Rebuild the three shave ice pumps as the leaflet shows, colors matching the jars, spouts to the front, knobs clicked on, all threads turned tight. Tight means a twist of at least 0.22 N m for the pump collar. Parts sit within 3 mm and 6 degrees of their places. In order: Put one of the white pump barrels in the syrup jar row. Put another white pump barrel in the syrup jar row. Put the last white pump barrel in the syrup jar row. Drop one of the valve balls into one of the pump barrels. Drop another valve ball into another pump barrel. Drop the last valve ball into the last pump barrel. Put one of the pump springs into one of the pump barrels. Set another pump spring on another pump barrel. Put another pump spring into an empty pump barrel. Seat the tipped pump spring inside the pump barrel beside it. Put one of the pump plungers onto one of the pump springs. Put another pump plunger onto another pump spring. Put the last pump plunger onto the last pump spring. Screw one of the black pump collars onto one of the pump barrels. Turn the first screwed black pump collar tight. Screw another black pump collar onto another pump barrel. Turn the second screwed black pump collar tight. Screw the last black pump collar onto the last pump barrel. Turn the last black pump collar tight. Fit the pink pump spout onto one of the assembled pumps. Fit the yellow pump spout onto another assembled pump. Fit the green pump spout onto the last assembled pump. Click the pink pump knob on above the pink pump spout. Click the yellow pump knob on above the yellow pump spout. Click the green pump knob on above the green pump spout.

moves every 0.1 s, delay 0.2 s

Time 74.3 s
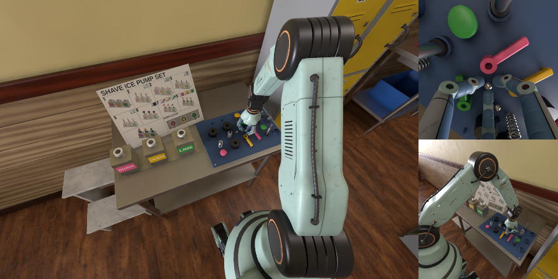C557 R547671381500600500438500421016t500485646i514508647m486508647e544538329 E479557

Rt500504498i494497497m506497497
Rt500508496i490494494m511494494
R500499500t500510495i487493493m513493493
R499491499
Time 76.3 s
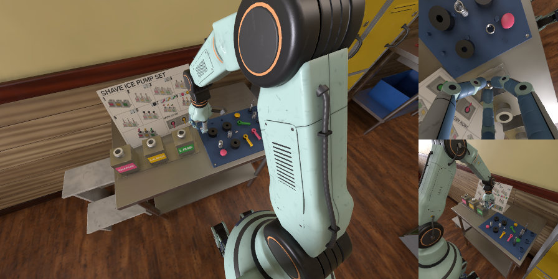C557 R486640361501600500438501421010t500488646i512507646m488507646e520521304 E479557

R450486484
R449487483
R449488483
R449492484
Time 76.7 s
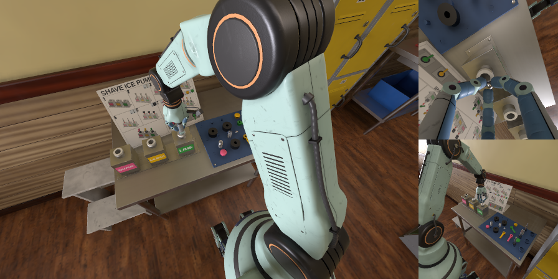C557 R464633353501600500438501421010t500488646i512507646m488507646e512521300 E479557

R451497485
R463507488
R476515492
R489513497
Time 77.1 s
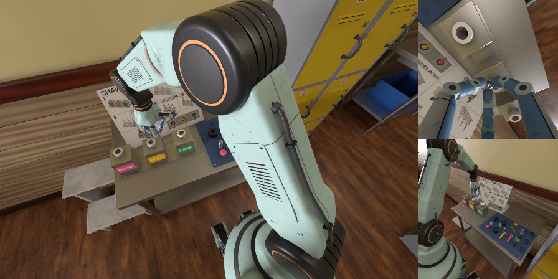C557 R444630347501600500439501421010t500488646i512507646m488507646e502526299 E479557

R497507499
R500503500500500501500
hold
hold
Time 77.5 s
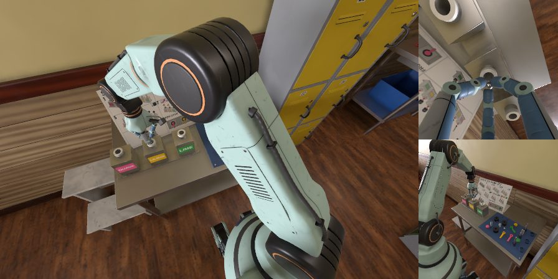C557 R435635343501600500439501421010t500488646i512507646m488507646e497530299 E479557

hold
R500505500
R500510500
R500510501
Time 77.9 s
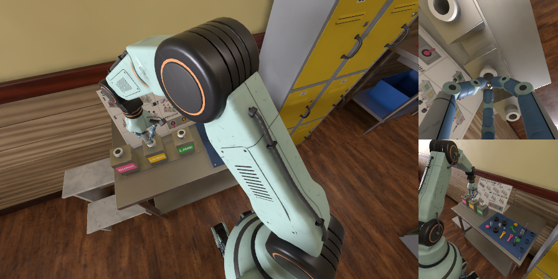C557 R435635344500600500439500421010t500488646i512507646m488507646e497530299 E479557

R500507500t500506497i491495495m509494495
R500505500t500502499i497498498m503498498
R500503500t500499500i501501500m499501500
Rt500497500i503502500m497502500
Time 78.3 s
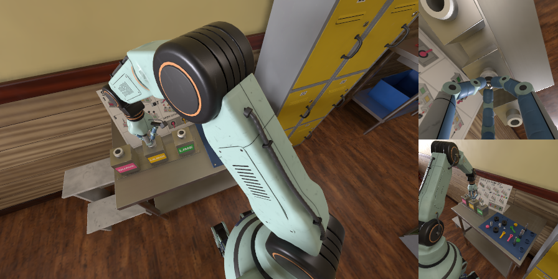C557 R435639344500600500439500421011t500487646i512507646m488507646e496531300 E479557

Rt500495500i504503500m496503500
Rt500493500i505503500m495503500
Rt500495500
Rm498501500
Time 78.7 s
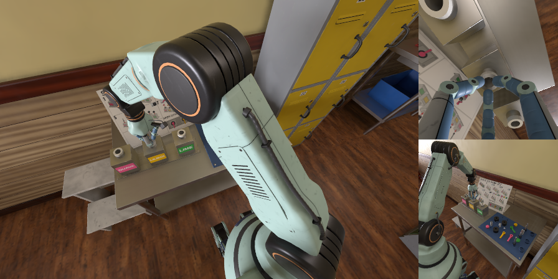C557 R435640344500600500439500421019t500483646i515509646m485509647e496532301 E479557

hold
R501496500
R502486500
R510479503
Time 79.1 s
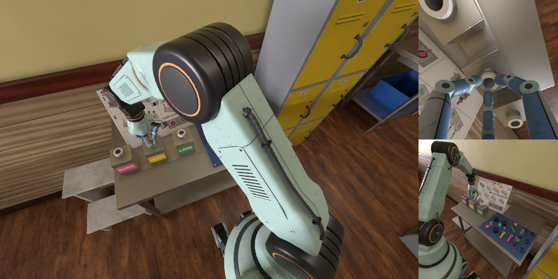C557 R435639344500600500439500421026t500479646i518511647m482510647e496532301 E479557

R527480509500498500500
R541488514500497500500
R549497518500497500500
R551505518500497500500
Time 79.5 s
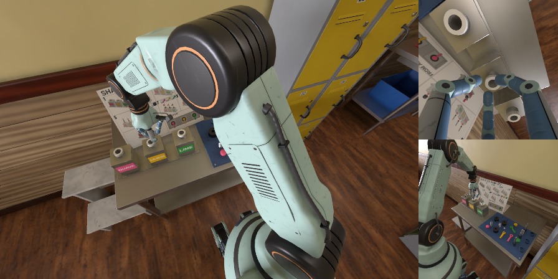C557 R443632347500600500440500420026t500479646i518511647m482510647e501527299 E479557

R551510518500496499500
R550512517500496499500
R550513517500497499500
R550513518500497499500
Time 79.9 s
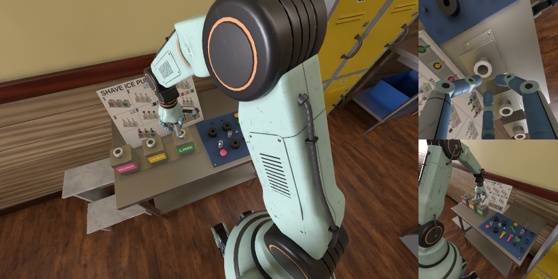C557 R465634354500600500444500417026t500479646i518511647m482510647e512522301 E479557

R550513518500497500500
R549513517500497500500
R549513517501497499500
R550513517501497499500
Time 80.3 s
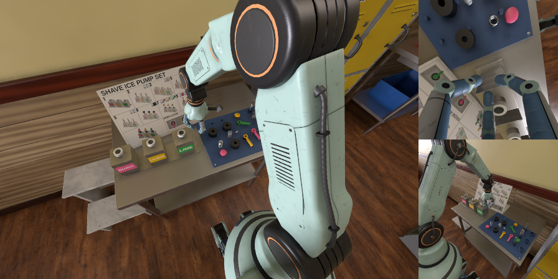C557 R487640362499600499448499415026t500479646i518511647m482510647e520521304 E479557

R550514517500497499500
R549515518500497499500
R548516518500496499500
R548517517
